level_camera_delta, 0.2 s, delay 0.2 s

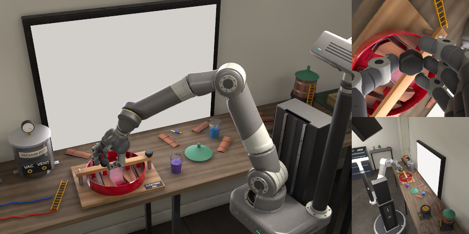R -285 1035 1374, -44 89 14, -78 -46 43, 32, tips 0 -28 176, 30 19 177, 0 28 179, -30 19 177. Base. Camera 1226, 0 51 86, 100 -1 0

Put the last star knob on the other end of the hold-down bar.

R500500501500500500485t500504499i500500500m500491497r500500500 B608494431
